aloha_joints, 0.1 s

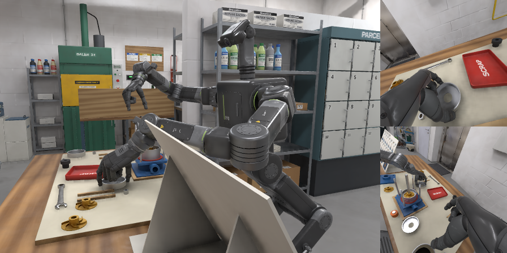R joints 93 71 -63 108 109 -74 15, 437 -254 232, -17 30 -94, 86 50 0, 56, tips 15 -2 125, 14 95 125, 6 43 74, -10 40 66, -22 39 59. L joints 74 41 -74 100 44 -64 78, 583 118 33, 8 -32 -95, -99 -15 -3, 48, tips 15 -2 125, 15 -87 126, 6 -44 67, -10 -40 59, -21 -40 54. Torso joints 243. Base. Camera 647 971 343, -35 -92 -16, -93 36 1
[1.290, 0.708, -1.293, 1.753, 0.766, -1.123, 1.359, 0.50, 0.015, -0.002, 0.125, 0.015, -0.087, 0.126, 0.006, -0.044, 0.067, -0.010, -0.040, 0.059, -0.021, -0.040, 0.054, 1.626, 1.247, -1.102, 1.879, 1.905, -1.293, 0.264, 0.59, 0.015, -0.002, 0.125, 0.014, 0.095, 0.125, 0.006, 0.043, 0.074, -0.010, 0.040, 0.066, -0.022, 0.039, 0.059, 0.243, 0.000, 0.000, 0.000]

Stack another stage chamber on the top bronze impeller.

[1.299, 0.708, -1.288, 1.755, 0.777, -1.133, 1.355, 0.34, 0.015, -0.015, 0.125, 0.016, -0.074, 0.125, 0.006, -0.044, 0.065, -0.010, -0.041, 0.058, -0.021, -0.040, 0.053, 1.626, 1.247, -1.102, 1.879, 1.905, -1.293, 0.264, 0.59, 0.015, -0.002, 0.125, 0.015, 0.095, 0.125, 0.006, 0.043, 0.074, -0.010, 0.040, 0.066, -0.021, 0.039, 0.058, 0.243, 0.000, 0.000, 0.000]
